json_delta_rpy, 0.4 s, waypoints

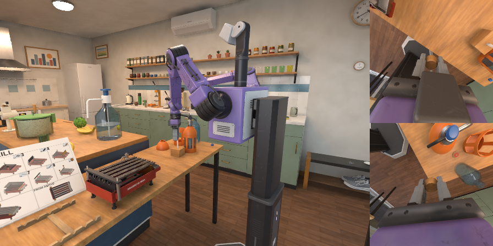R 503 -339 343, -1 0 -100, 99 -14 -1, 30. L 428 70 214, 0 0 -100, 52 -85 0, 30. Base. Camera -357 913 540, 63 -75 -20, -77 -64 -1

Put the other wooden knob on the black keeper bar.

{"right": {"position": {"x": -0.5, "y": 0.0, "z": 0.4}, "rotation": {"roll": 0.0, "pitch": -0.1, "yaw": 0.0}, "grip": 0.21}, "left": {"position": {"x": -0.4, "y": 0.0, "z": 0.3}, "grip": 0.00}, "base": {"forward": 0.2, "left": 0.0, "turn_left": 14.3}}
